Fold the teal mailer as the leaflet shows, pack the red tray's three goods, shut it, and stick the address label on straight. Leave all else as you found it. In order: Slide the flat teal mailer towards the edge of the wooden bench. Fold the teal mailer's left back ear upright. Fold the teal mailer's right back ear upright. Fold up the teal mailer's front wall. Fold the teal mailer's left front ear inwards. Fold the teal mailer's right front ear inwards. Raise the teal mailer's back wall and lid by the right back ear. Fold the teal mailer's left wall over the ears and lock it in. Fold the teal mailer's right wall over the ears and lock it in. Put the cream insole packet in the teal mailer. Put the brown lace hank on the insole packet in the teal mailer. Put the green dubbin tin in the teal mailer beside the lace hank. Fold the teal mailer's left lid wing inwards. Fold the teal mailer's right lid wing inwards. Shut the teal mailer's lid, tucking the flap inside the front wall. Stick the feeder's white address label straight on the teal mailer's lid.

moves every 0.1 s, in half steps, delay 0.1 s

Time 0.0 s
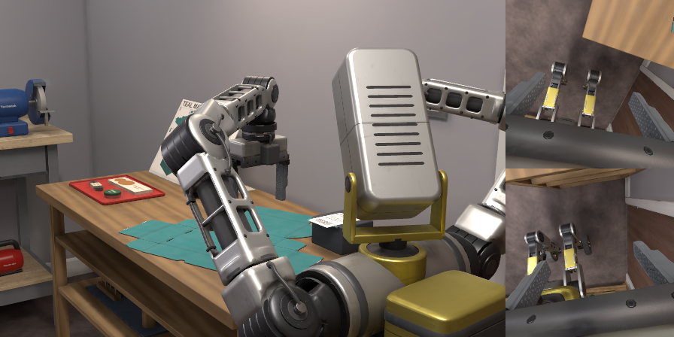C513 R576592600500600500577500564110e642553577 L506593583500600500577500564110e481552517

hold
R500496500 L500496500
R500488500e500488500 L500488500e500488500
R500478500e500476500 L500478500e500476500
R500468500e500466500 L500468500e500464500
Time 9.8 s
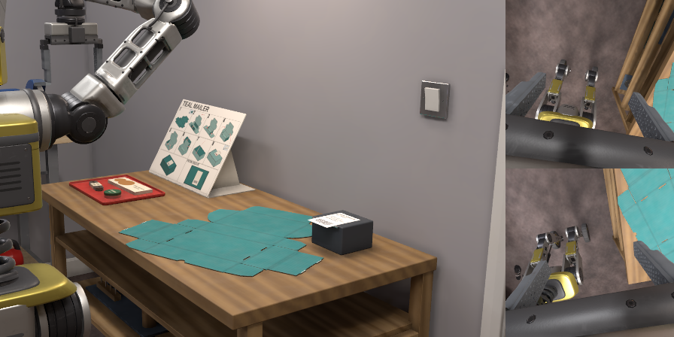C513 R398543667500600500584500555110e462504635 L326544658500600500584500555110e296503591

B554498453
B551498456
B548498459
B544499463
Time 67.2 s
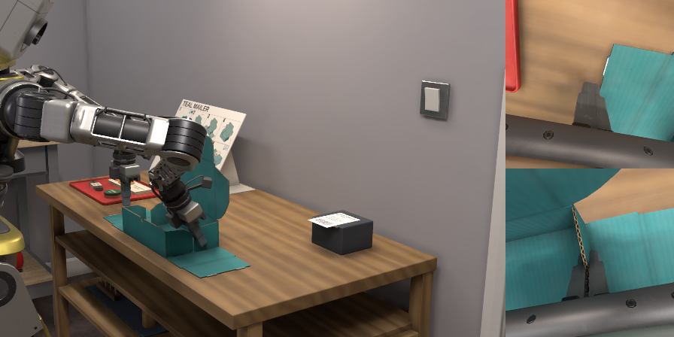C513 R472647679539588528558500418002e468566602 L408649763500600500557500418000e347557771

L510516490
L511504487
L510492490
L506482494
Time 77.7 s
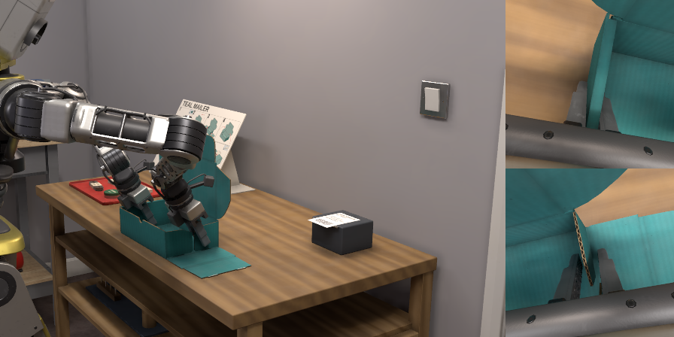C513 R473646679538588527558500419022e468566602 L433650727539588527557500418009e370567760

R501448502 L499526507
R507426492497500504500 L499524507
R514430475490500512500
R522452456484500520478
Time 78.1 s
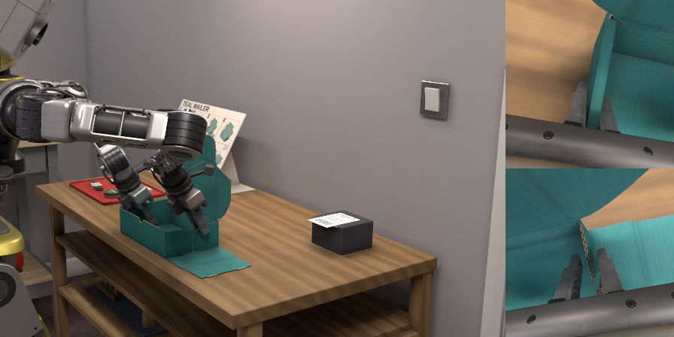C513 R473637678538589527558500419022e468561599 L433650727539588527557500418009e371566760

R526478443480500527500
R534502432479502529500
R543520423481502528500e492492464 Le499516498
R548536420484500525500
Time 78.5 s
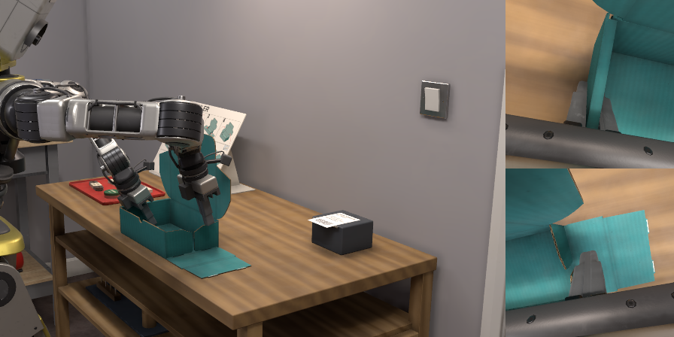C513 R478631666521597515558500418000e467555590 L433650727539588527557500418009e371566760

R551546421485500519500
R552554420486500516500
R552554420488500516500
R539542438490500512500
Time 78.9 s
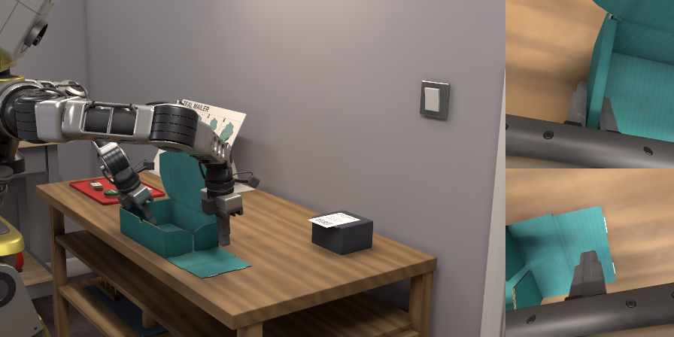C513 R487638651507600505557500418000e465556584 L433650727539588527557500418009e371566760

R521520471
R506504494498500501500
hold
R501502502
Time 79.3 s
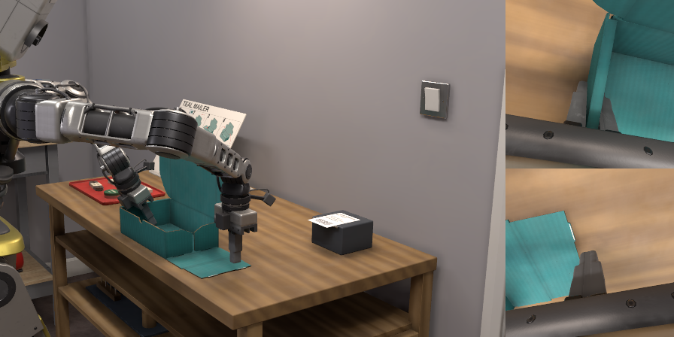C513 R494645640500600500557500418000e465559582 L433650727539588527557500418009e371566760

hold
hold
R500502504
hold
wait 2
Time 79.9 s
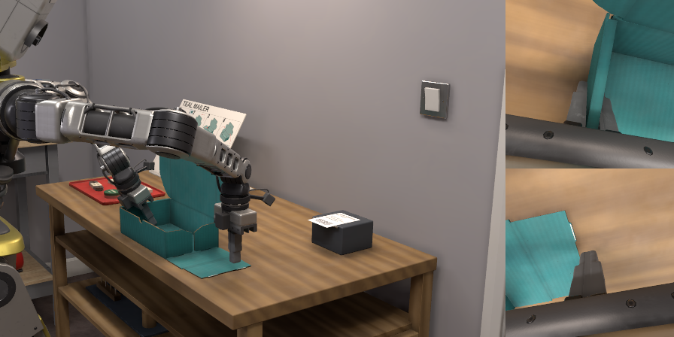C513 R493645641501600500557500418000e465559583 L433650727539588527557500418009e371566760

R505524502500498500500
R508544502500496500500
R505544504
R499530507
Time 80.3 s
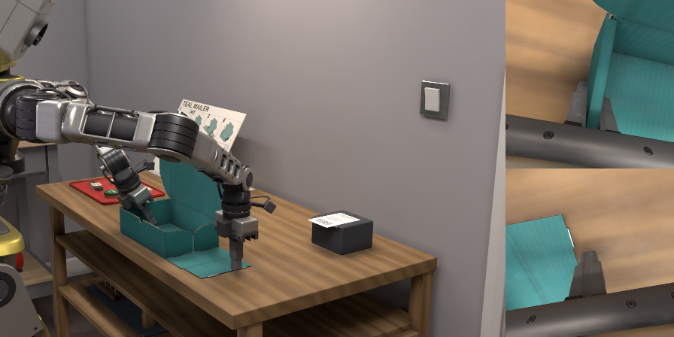C513 R494649641500600500559500419000e465561584 L433650727539588527557500418009e371566760

R494516510
R490504515
R489496517
R495486512e502488504
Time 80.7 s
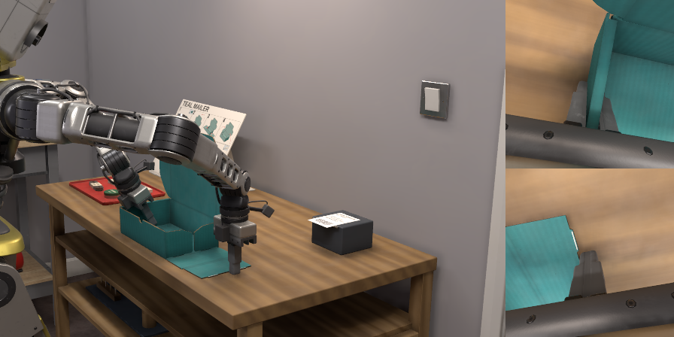C513 R493652643501600500559500419000e466562586 L433650727539588527557500418009e371566760

R499474507
R496466509501500502500
R491464516505500504500
R486464521507500505500
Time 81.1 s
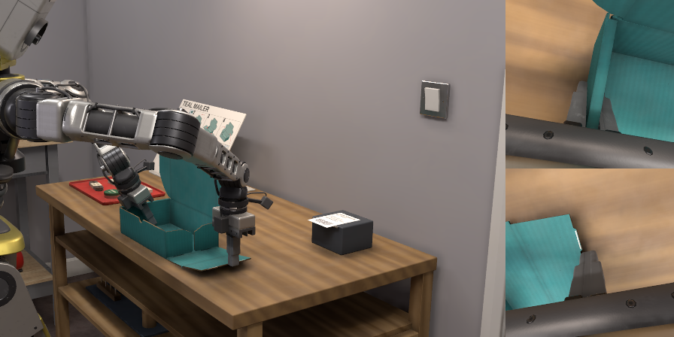C513 R492647644500600500559500419000e466559586 L433650727539588527558500418009e371566760

R483464527511500508500
R480468531513500511500
R478474535513498511500
R474480537515498510500
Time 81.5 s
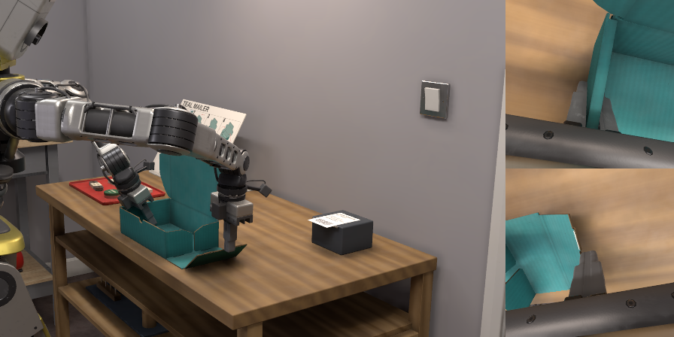C513 R489639648495600507558508419000e465557584 L433650727538588527558500418009e371566760

R473488539515500510500
R476492536515502510500
R487492518518508508500
R503486496522516504500
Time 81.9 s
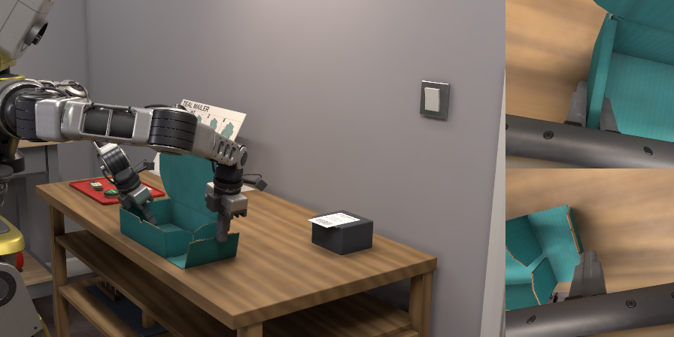C513 R485636654490598515557518420000e465557583 L433650727539588527558500418009e371566760

R515494481522518502500
R520506473518516504500
R523512472514514506500
R523512472514514506500
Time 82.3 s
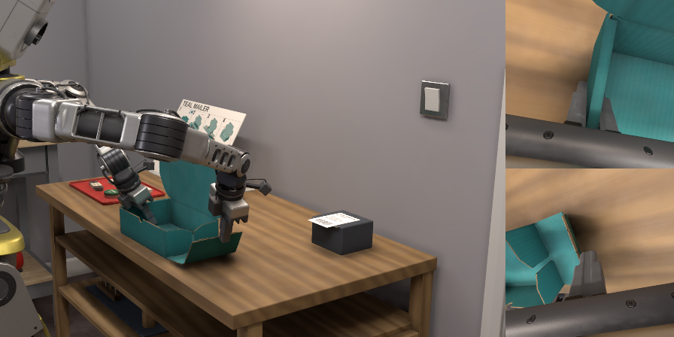C513 R487635650490594533546533418000e461558574 L433650727539588527557500418009e371566760

R521518475514514506500
R517526477514516506500
R516530480514516504500
R513532482514514504500
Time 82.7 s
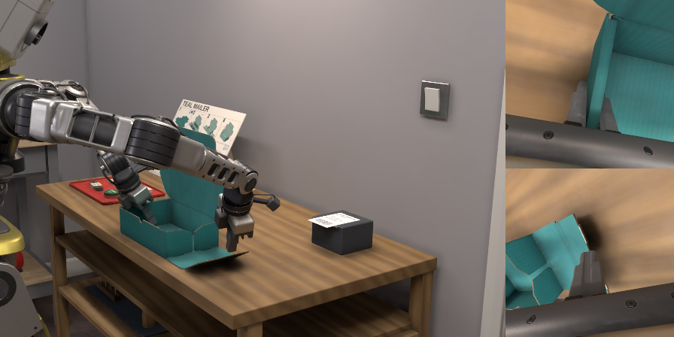C513 R491639644490589544535544417000e458561568 L433650727539588527557500418009e371566760

R504540495516516509500
R494542510521520514500
R486526521523524513500
R480504527519522510500
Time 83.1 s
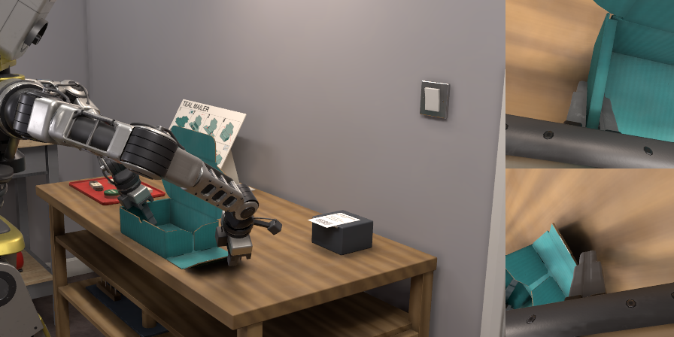C513 R491647644491582557521557421000e456564567 L433650727539588527557500418009e371566760

R477480533512510505500
R475466538506498499500
R473466542502490495500e508480507
R472472545499488494500e511484512
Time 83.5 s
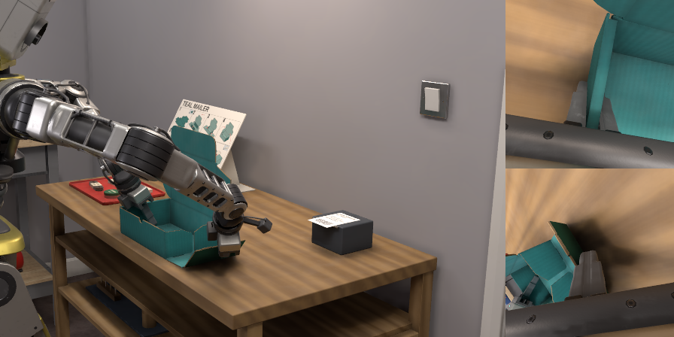C513 R487643650492577564514564424000e455565565 L433650727539588527557500418009e371566760

R471474547499484494500
R473478544499484494500
R482488530
R493498513499496498500
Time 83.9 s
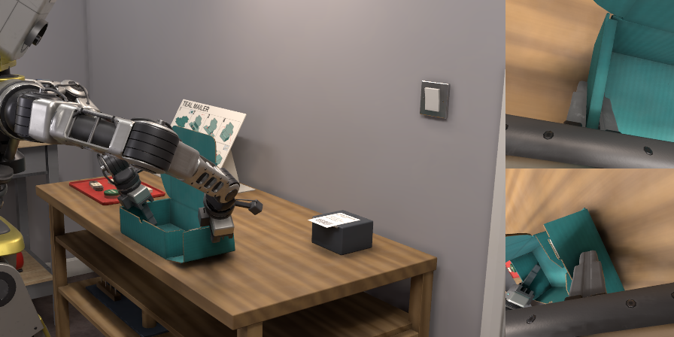C513 R480637659490578562526562426000e457562567 L433650727539588527557500418009e371566760

hold
hold
R500516479500494500540
R500524462500488496540
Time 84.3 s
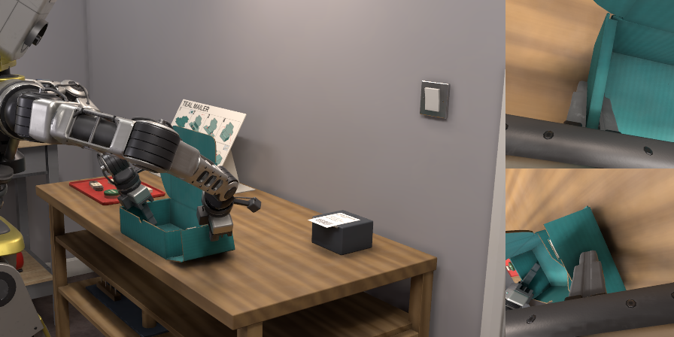C513 R480637659489578562528562427000e457562568 L433650727539588527557500418009e371566760

R491510487500484491540
R477488528501482488528
R471478552502480487500
R470480555502482487490
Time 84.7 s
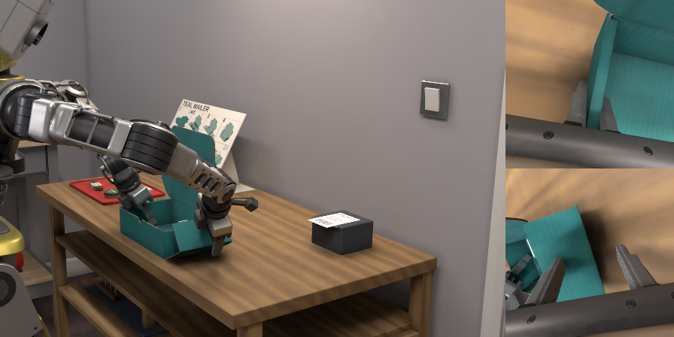C513 R477637659488578561540560431068e456562567 L433650727539588526556500417009e371566760

R467484554502488490500
R465488553500496496490
R466492547
R471496543500500500494e516494530
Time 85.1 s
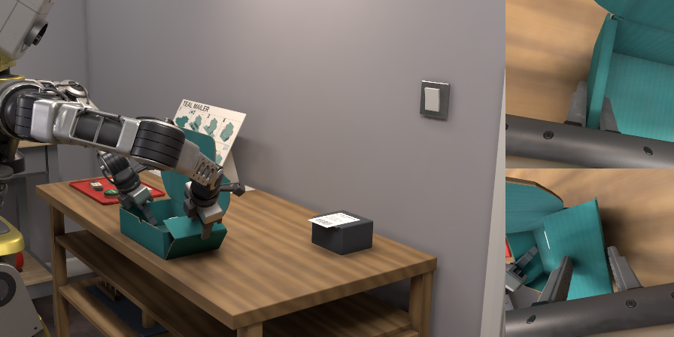C513 R470633670488578561548558434047e459562572 L433650727539588527557500417009e371566760

R477502533e514492526
R484510525497500499500e512498527
R491518516494500497500
R496526509491500496500
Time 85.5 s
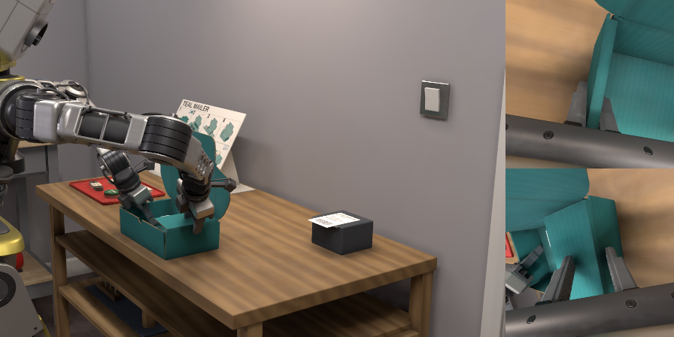C513 R466633676489579560549557434042e462561577 L433650727539588527557500418009e371566760

R501532502488502490500
R504534498486502482500
R504530498485504481500
R503524501486504482500
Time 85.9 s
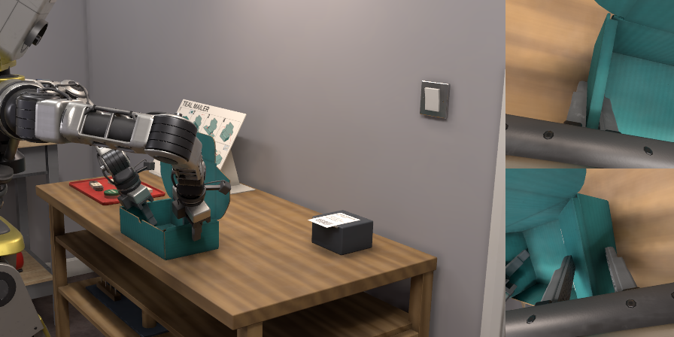C513 R465638677496584555552549430042e464561582 L433650727539588527557500418009e371566760

R504520503487502484500
R505518504489502483505
R505518504488504482500
R504518507488504482500
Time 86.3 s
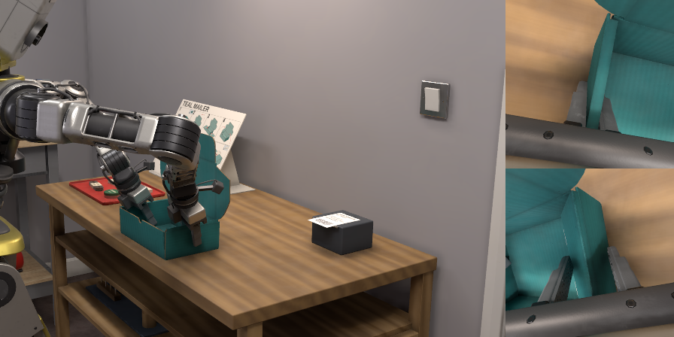C513 R465642677507588547555536425047e466562587 L433650727539588527557500418009e371566760

R502518508489502483500
R502518508490502481504
R502518508487502475500
R503520510484502470500
